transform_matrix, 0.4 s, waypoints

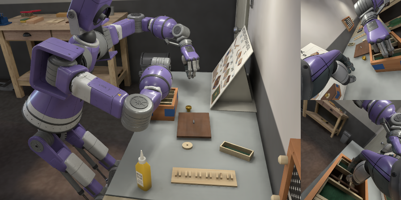R 364 128 923, 0 10 -99, -5 99 10, 9, tips 15 34 124, 24 59 125, 7 59 125, -10 42 56. L 477 239 973, 8 -15 -99, -49 85 -17, 14, tips 15 -32 125, 24 -61 125, 7 -61 125, -10 -40 66. Base. Camera 587 -1032 1507, -21 86 -46, 98 21 -6
right matrix: -0.998 -0.055 -0.002 0.364 -0.055 0.993 0.103 0.128 -0.004 0.103 -0.995 0.923; gripper: 0.009; thumb: 0.015 0.034 0.124; index: 0.024 0.059 0.125; middle: 0.007 0.059 0.125; ring: -0.010 0.042 0.056
left matrix: -0.868 -0.491 0.081 0.477 -0.497 0.855 -0.149 0.239 0.004 -0.170 -0.985 0.973; gripper: 0.014; thumb: 0.015 -0.032 0.125; index: 0.024 -0.061 0.125; middle: 0.007 -0.061 0.125; ring: -0.010 -0.040 0.066
base: 0.000 0.000 0.000

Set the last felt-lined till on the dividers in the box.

right matrix: -0.998 -0.055 -0.002 0.364 -0.055 0.993 0.104 0.127 -0.004 0.104 -0.995 0.929; gripper: 0.012; thumb: 0.015 0.033 0.124; index: 0.024 0.060 0.125; middle: 0.007 0.060 0.125; ring: -0.010 0.040 0.065
left matrix: -0.867 -0.491 0.081 0.478 -0.497 0.855 -0.150 0.238 0.004 -0.170 -0.985 0.974; thumb: 0.015 -0.033 0.125
